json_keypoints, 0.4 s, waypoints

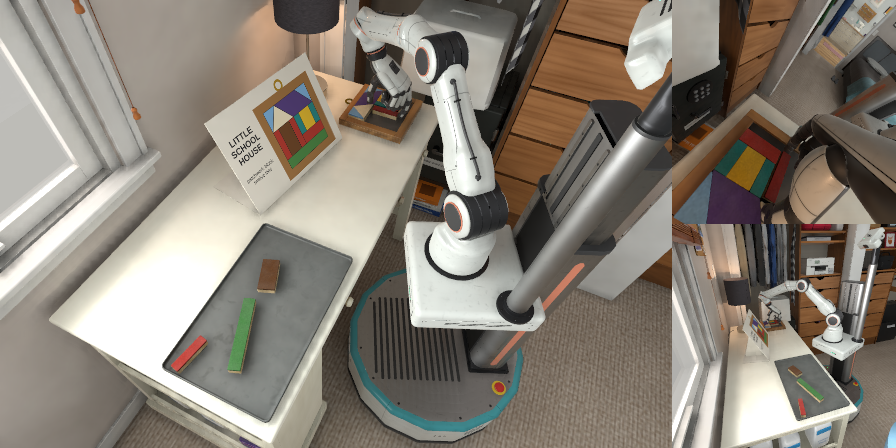R 224 -595 832, 15 -7 -99, -90 40 -17, 65, tips 21 7 176, 21 125 178, 9 62 105, -14 57 94, -30 55 85. Base. Camera 388 651 1760, 0 -61 -79, -100 -3 3
{"arm": {"points": [205.8, -586.0, 950.3, 262.5, -611.7, 839.4, 186.3, -577.8, 824.9], "thumb": [21.1, 7.5, 176.2], "index": [21.4, 125.3, 177.9], "middle": [8.8, 61.6, 105.3], "ring": [-13.7, 57.4, 93.6], "little": [-30.0, 55.4, 84.7]}, "base": [0.0, 0.0, 0.000]}

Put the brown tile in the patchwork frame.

{"arm": {"points": [209.7, -587.3, 950.4, 266.7, -613.4, 839.7, 190.8, -579.7, 824.8], "thumb": [21.1, 7.6, 176.2], "index": [21.5, 125.5, 177.9], "middle": [8.8, 61.6, 105.4], "ring": [-13.8, 57.7, 92.7], "little": [-29.7, 55.4, 84.8]}}
